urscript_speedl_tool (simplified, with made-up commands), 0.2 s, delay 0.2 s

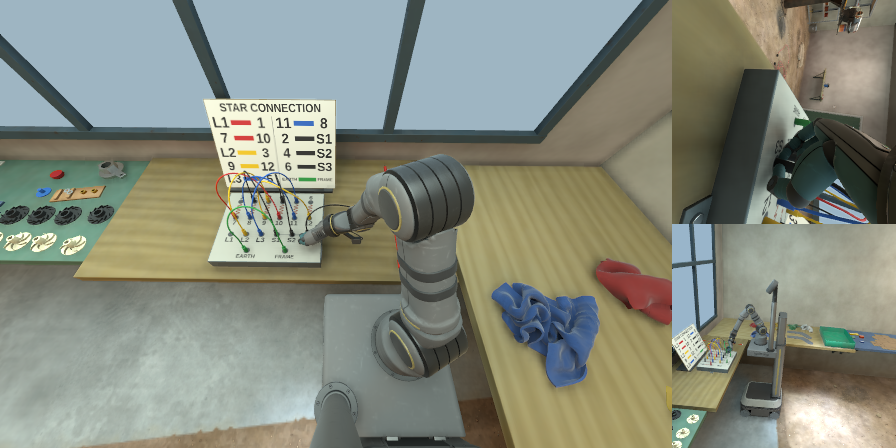R -95 621 361, -42 71 56, -80 0 -60, 3, tips 14 26 90, 16 46 92, 6 38 53. Base. Head 0 57. Camera 664, 0 84 54, 100 0 0

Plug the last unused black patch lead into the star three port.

speedl(in_tool([-0.009, -0.001, -0.004, 0.00, 0.00, 0.00]), a=5)
rq_move(232)
set_thumb([0.000, -0.014, 0.000])
set_index([-0.001, 0.018, 0.001])
set_middle([0.000, 0.000, 0.000])
set_base([0.000, 0.000, 0.00])
set_head([0.00, 0.00])
